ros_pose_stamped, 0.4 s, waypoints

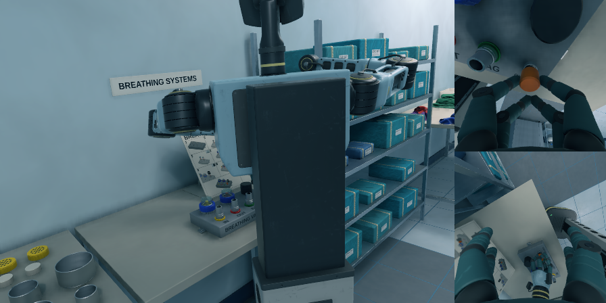R 434 -243 295, 0 0 -100, -99 -13 0, 112, tips 19 -66 131, 19 66 131, -19 66 131, -19 -66 131. L 344 -32 91, -16 -23 -96, 84 -55 0, 25, tips 19 20 131, 19 -21 131, -19 -4 131, -19 7 131. Base. Camera -741 212 525, 96 -10 -25, -12 -99 -9
right_pose: {position: {x: 0.4338, y: -0.2430, z: 0.2947}, orientation: {x: -0.751, y: 0.660, z: 0.000, w: 0.000}}
right_gripper: {position: 0.1117}
right_thumb: {thumb_x: 0.0186, thumb_y: -0.0659, thumb_z: 0.1311}
right_index: {index_x: 0.0186, index_y: 0.0657, index_z: 0.1312}
right_middle: {middle_x: -0.0186, middle_y: 0.0657, middle_z: 0.1312}
right_ring: {ring_x: -0.0186, ring_y: -0.0657, ring_z: 0.1312}
left_pose: {position: {x: 0.3443, y: -0.0317, z: 0.0911}, orientation: {x: 0.871, y: 0.471, z: -0.124, w: 0.065}}
left_gripper: {position: 0.0249}
left_thumb: {thumb_x: 0.0191, thumb_y: 0.0197, thumb_z: 0.1308}
left_index: {index_x: 0.0186, index_y: -0.0214, index_z: 0.1310}
left_middle: {middle_x: -0.0186, middle_y: -0.0039, middle_z: 0.1311}
left_ring: {ring_x: -0.0186, ring_y: 0.0073, ring_z: 0.1308}
base: {forward: 0.0000, left: 0.0000, turn_left: 0.000}

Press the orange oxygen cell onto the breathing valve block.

right_pose: {position: {x: 0.4337, y: -0.2429, z: 0.2947}, orientation: {x: -0.751, y: 0.660, z: 0.000, w: 0.000}}
left_pose: {position: {x: 0.3444, y: -0.0312, z: 0.0808}, orientation: {x: 0.871, y: 0.471, z: -0.124, w: 0.066}}
left_gripper: {position: 0.0099}
left_thumb: {thumb_x: 0.0190, thumb_y: 0.0117, thumb_z: 0.1284}
left_index: {index_x: 0.0186, index_y: -0.0065, index_z: 0.1261}
left_middle: {middle_x: -0.0186, middle_y: 0.0091, middle_z: 0.1247}
left_ring: {ring_x: -0.0186, ring_y: -0.0045, ring_z: 0.1253}
base: {forward: -0.0001, left: -0.0003, turn_left: 0.000}
